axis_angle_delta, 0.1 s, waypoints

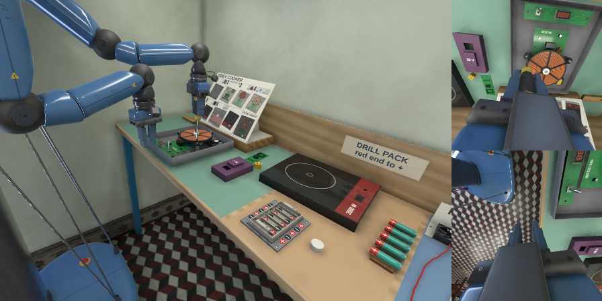R 349 -138 972, 0 0 -100, 99 15 0, 24. L 588 -98 1044, 0 0 -100, 8 100 0, 30. Base. Camera 80 -840 1295, 61 67 -43, 76 -65 7

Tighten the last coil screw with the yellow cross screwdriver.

right position: 0.0 0.0 0.0; rotation: 1.00 0.03 0.01 0.9
left position: 0.0 0.0 -0.1; rotation: 0.09 0.27 -0.96 0.3; gripper: 0.0
